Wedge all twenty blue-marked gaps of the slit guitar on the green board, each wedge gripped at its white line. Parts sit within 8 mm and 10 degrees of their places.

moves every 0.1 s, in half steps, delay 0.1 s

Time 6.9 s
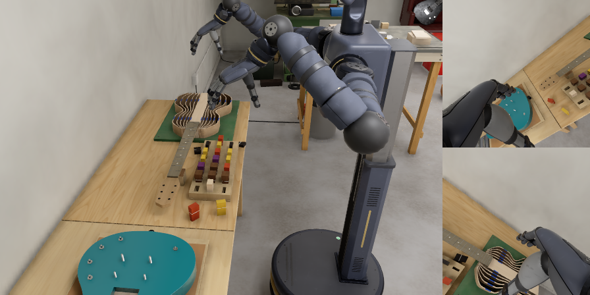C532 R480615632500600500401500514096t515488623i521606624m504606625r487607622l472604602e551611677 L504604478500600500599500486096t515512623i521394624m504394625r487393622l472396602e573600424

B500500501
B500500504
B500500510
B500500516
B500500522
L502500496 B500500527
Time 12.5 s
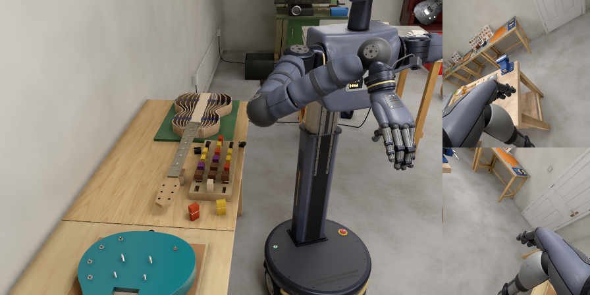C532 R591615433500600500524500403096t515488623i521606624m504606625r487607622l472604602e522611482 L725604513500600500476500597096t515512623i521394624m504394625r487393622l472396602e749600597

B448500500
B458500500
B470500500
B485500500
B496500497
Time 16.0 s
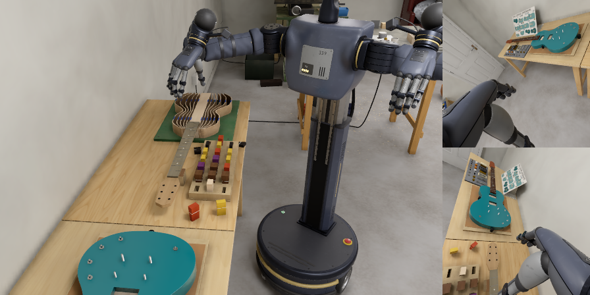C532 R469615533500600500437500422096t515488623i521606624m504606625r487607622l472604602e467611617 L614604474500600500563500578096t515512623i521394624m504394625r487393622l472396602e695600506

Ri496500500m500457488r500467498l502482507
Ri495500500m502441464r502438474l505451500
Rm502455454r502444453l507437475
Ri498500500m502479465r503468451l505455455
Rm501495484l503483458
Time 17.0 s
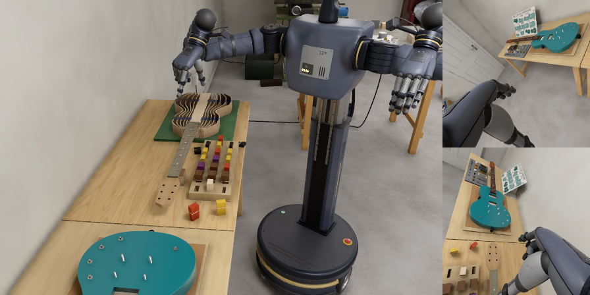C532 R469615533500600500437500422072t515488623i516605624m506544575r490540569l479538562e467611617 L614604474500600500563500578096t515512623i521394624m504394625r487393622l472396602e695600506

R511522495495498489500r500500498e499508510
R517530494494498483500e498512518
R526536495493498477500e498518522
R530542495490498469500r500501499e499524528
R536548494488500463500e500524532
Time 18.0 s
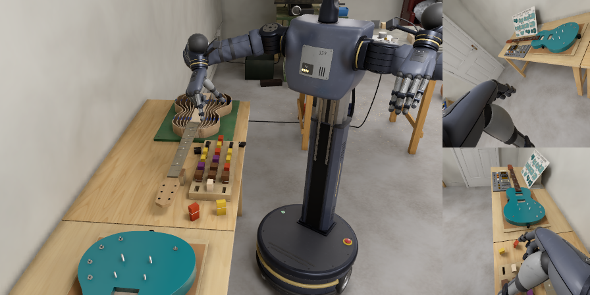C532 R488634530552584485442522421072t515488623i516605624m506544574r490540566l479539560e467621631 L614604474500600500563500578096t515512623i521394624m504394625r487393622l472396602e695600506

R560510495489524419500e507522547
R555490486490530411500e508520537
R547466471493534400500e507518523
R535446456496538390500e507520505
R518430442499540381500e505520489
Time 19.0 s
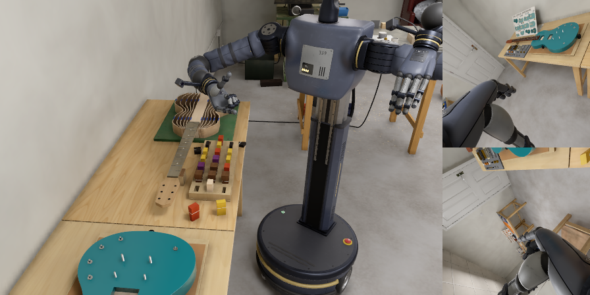C532 R500610508541439432520579442072t515488623i516605624m506544574r490540566l479539560e470633635 L614604474500600500563500578096t515512623i521394624m504394625r487393622l472396602e695600506

R425532444522532355500
R428560452522534359500
R437580459523536363500
R450592465520538369500e513514454
R465598474518540377500e513510452
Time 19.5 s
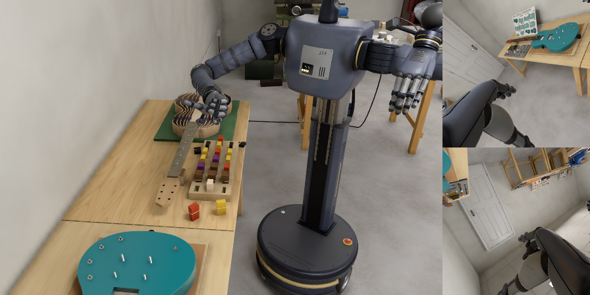C532 R479619495450461423574527439072t515488623i516605624m506544574r490540566l479539560e473638624 L614604474500600500563500578096t515512623i521394624m504394625r487393622l472396602e695600506

R480600484517544385500e515512452
R497600492516546392500e517512452
R512598501517550399500e519510452
R525592507518550409500e519506452
R532584517517552420500e519506456
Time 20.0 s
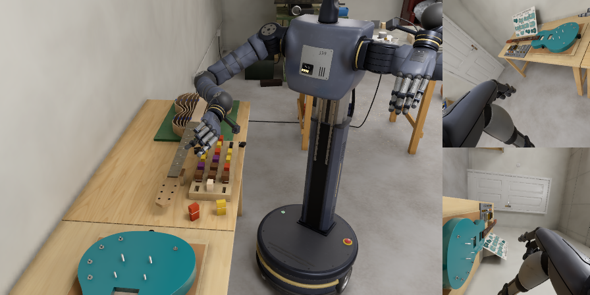C532 R472652491430555455532468411072t515488623i516606624m506544574r490540566l479539560e477641611 L614604474500600500563500578096t515512623i521394624m504394625r487393622l472396602e695600506

R531570523517552432500e520508462
R523556528518552444500e518506466
R512542531517552456500e517504470
R500528532515550468500e513504476
R490518533511546477500
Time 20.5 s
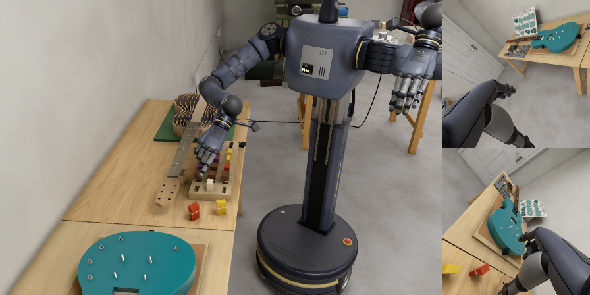C532 R480671499463593493470481406072t515488623i516606624m506544574r490540566l479539560e482643602 L614604474500600500563500578096t515512623i521394624m504394625r487393622l472396602e695600506

R482512534510544485500
R478506535511540489500
R477502531509534493500
R479500527508530495500
R483500524506524497500e509508493
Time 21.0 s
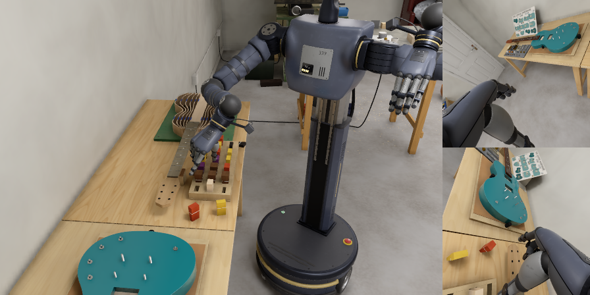C532 R476675509479597513435496424072t515488623i516606624m506544574r490540566l479539560e485644598 L614604474500600500563500578096t515512623i521394624m504394625r487393622l472396602e695600506

R488500517504518498500
R493500513504512500500
R495500507502508500500
hold
hold
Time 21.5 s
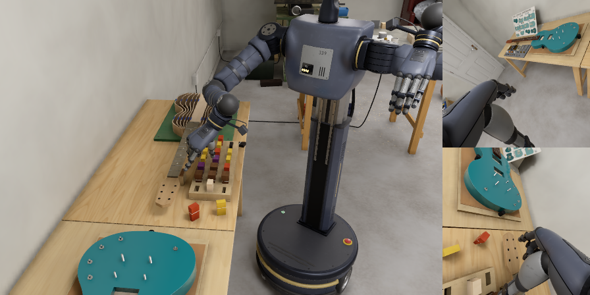C532 R474675513483597520424500435072t515488623i516606624m506544574r490540566l479539560e486645597 L614604474500600500563500578096t515512623i521394624m504394625r487393622l472396602e695600506

hold
R494516481t500505501i500496501
R487536457t500512501i500489501
R485552439i500488501
R482560432500500502500t500513500i500486500
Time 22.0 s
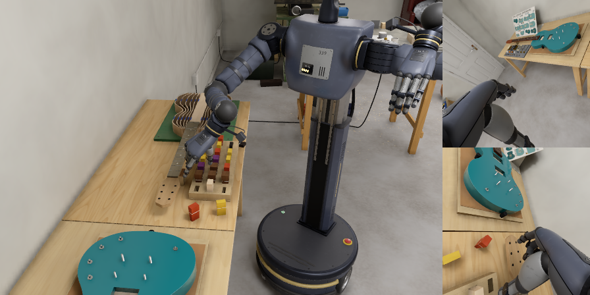C532 R472678509484597520424500435064t515493624i516600625m506544574r490540566l479539560e488646594 L614604474500600500563500578096t515512623i521394624m504394625r487393622l472396602e695600506

R481568434t500513500i500487500
R484574443498502502500t500514500i500487500
R490570465t500503500i500497500
R496558484498500500500t500512499i500489499m500500499r500500499l500501498
R500534496t500502500i500497500m501500500r499500500l500500499
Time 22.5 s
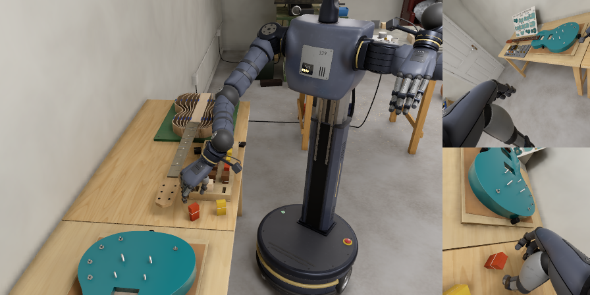C532 R468698494483596521423500436037t515511624i516582625m506544574r490540566l479539560e499645581 L614604474500600500563500578096t515512623i521394624m504394625r487393622l472396602e695600506

R500514500t500503500i500496500m500500501
Rt500504500i500496500m500500501
Rt501519497i501481497m500500497r500500498l500501498
R500500500t500503500i500497500m500500499r501500500l500501500
R500514500t499497501i499505501l500500501
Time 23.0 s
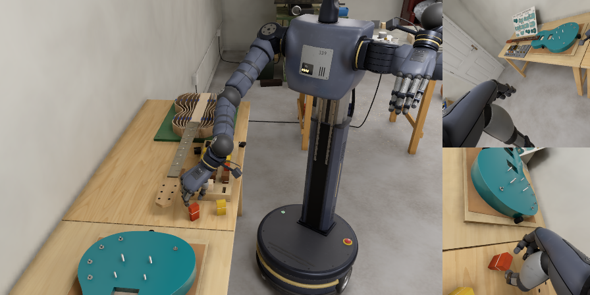C532 R468701493483597520423500436015t516525623i516566624m506544573r490540565l479539558e501646580 L614604474500600500563500578096t515512623i521394624m504394625r487393622l472396602e695600506

R500528500m500500502
R500534502r500500501
R498530500t500498500i500502500
R500518500
hold
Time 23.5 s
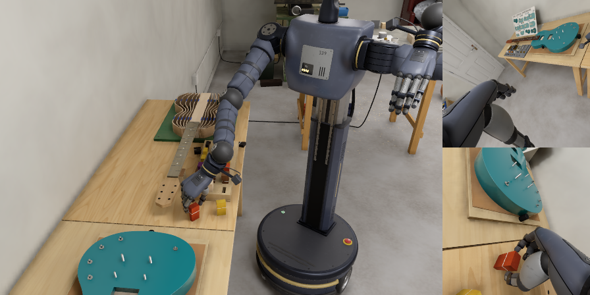C532 R468707493483597520423500436027t514518625i515576626m506544574r490540566l478539560e503647579 L614604474500600500563500578096t515512623i521394624m504394625r487393622l472396602e695600506

hold
Rt501505500i500495500
Rt501513500i500488500
Ri500488500
Rt500503500i500496500
Rt500505498i501494498m500500499r500500499l501500499
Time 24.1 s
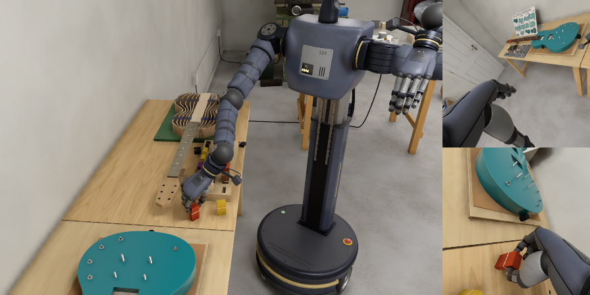C532 R468708493483597520423500436016t515525625i515569626m506544574r490540566l478539560e503648579 L614604474500600500563500578096t515512623i521394624m504394625r487393622l472396602e695600506

Rt501511496i502488496m500500497r500500497l501500497
Rt501516495i502485495
Ri502486496m500500497r500500497l501500497
R500500500i502486496m500500497r500500497l501500497
Rm500500497
R500494500m500500497r500500497l500500498
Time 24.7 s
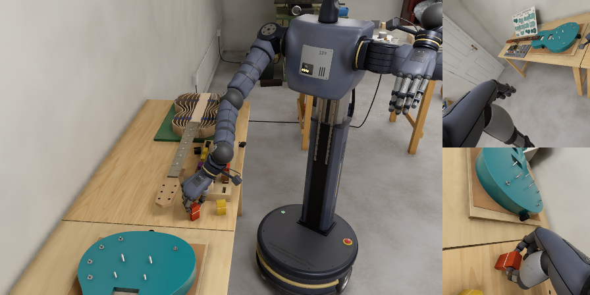C532 R468708493483597520423500436015t515526624i516568625m507544570r491540562l480539556e503648579 L614604474500600500563500578096t515512623i521394624m504394625r487393622l472396602e695600506

R500468500m500500497r499500497l500500498
R500436502e473484509
R500408502m500500497r500501497l500501498e467476512
R497398510500496500500e462476518
R493414541500490500500m500500497e447490548
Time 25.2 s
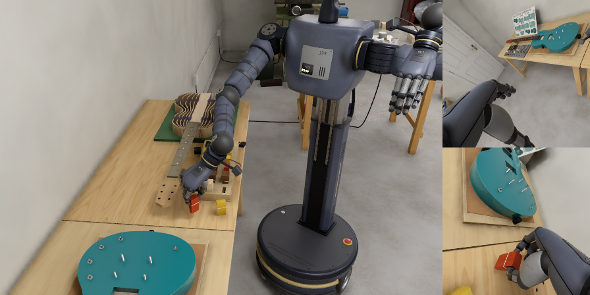C532 R468696494483597520423500436015t515526624i516568625m507544566r490540558l479539553e499645581 L614604474500600500563500578096t515512623i521394624m504394625r487393622l472396602e695600506

R486438574500488500500t502515496m500501498r499501499l500501499
R481468599502486498500
R478486609502486498500
R478498611502486500500r500502499l500501499
R480500611502484500500
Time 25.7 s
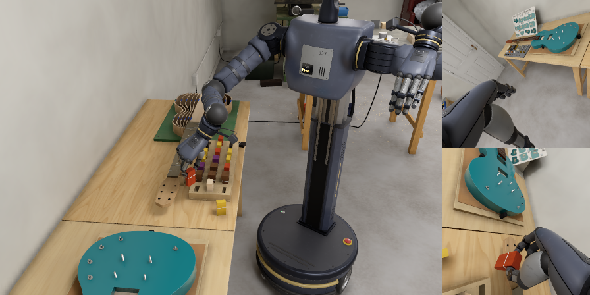C532 R465682510481597518430499429015t516526624i516568625m507545563r490541557l478541552e484646602 L614604474500600500563500578096t515512623i521394624m504394625r487393622l472396602e695600506

R480500609500484498500
R480500611500486498500e472484624
R480500611502486500500e478474623
R480500611502486500500e484464625
R480500609500486498500
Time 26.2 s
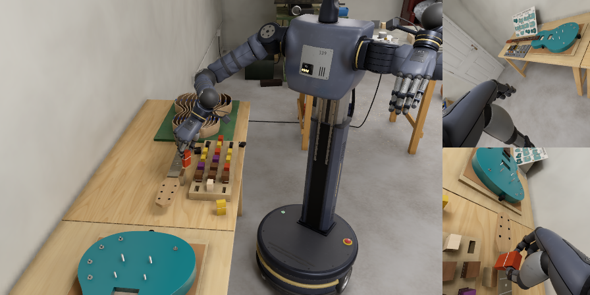C532 R459681542478596515441499419015t516526624i516568625m507545563r490543556l478542551e476644634 L614604474500600500563500578096t515512623i521394624m504394625r487393622l472396602e695600506

R480500609500486498500
R480500609502486500500
R480498609502484500500
R480498609500484498500
R480498609500486498500
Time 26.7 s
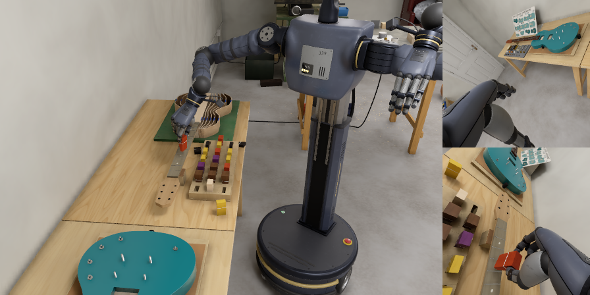C532 R453681571476596512453500412015t516526624i516568625m507545563r490543556l478542551e476628667 L614604474500600500563500578096t515512623i521394624m504394625r487393622l472396602e695600506

R480498609500486500500
R480500609500486500500
R480498609500486498500
R480498609500486498500
R480498607500484500500
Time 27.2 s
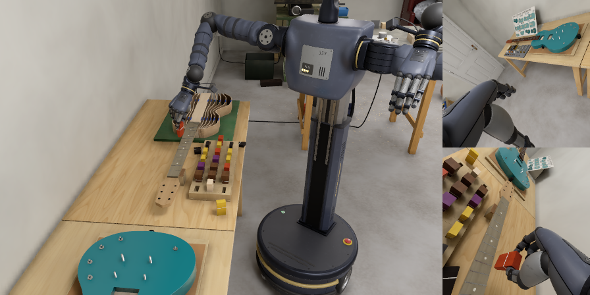C532 R448681597475596509464500407015t516526624i516568625m507545563r490543556l478542551e484593685 L614604474500600500563500578096t515512623i521394624m504394625r487393622l472396602e695600506

R480500607500484500500
R480500609500486500500
R482498609500486498500
R482498607500486498500
R482500607500486500500
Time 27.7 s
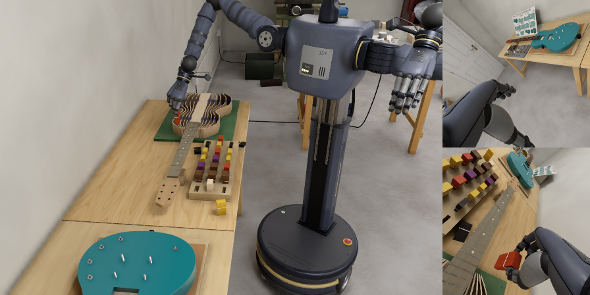C532 R442681629474597505478499402015t516526624i516568625m507545563r490543556l478542551e491570683 L614604474500600500563500578096t515512623i521394624m504394625r487393622l472396602e695600506

R480500607500488500500e494486483
R482502605502490500500e491498489
R484514588
R489524562500498498500
R494518533
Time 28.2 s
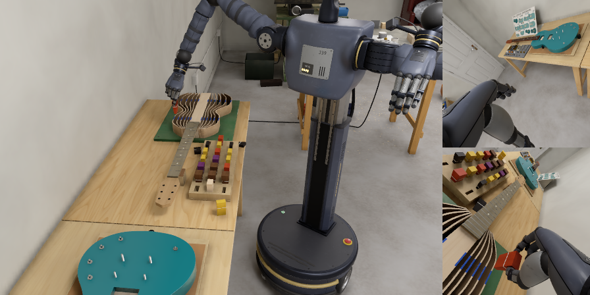C532 R437681654474596503488500401015t516526624i516568625m507545563r490543556l478542551e490567680 L614604474500600500563500578096t515512623i521394624m504394625r487393622l472396602e695600506

hold
hold
hold
hold
R500520498502500502500t502518495i502483495
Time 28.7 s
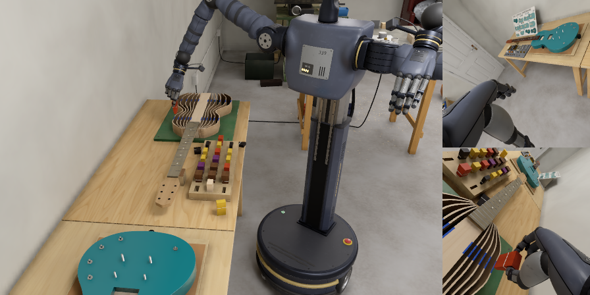C532 R436684660475597503488500401015t516526624i516568625m507545563r490543556l478542551e489570681 L614604474500600500563500578096t515512623i521394624m504394625r487393622l472396602e695600506

R500542498t502520494i502481494
R500552498i502480494
R498550500i503480494
R500544502t502520494
R501536506
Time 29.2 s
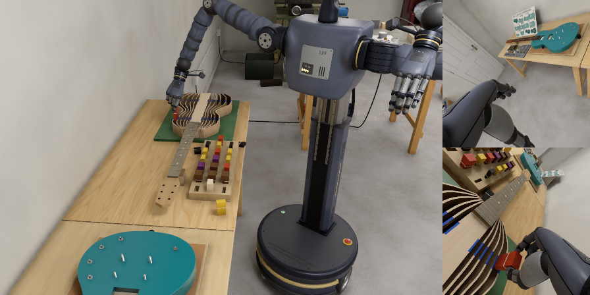C532 R436692659474596504488500401015t516526624i515567625m507545563r490543556l478542551e486578683 L614604474500600500563500578096t515512623i521394624m504394625r487393622l472396602e695600506

R501530508
R501528506
R502518502
R500508502
hold
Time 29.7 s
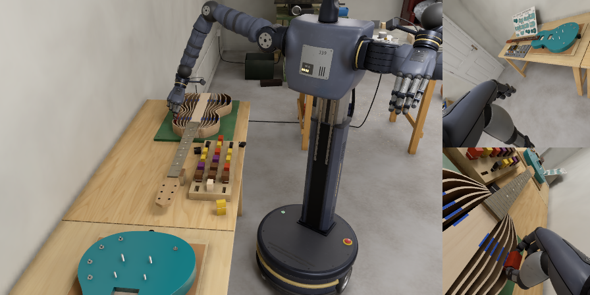C532 R436701661474596503488500401015t516526624i515567625m507545563r490543556l478542551e485585684 L614604474500600500563500578096t515512623i521394624m504394625r487393622l472396602e695600506

hold
R500498500
R500492500
hold
hold
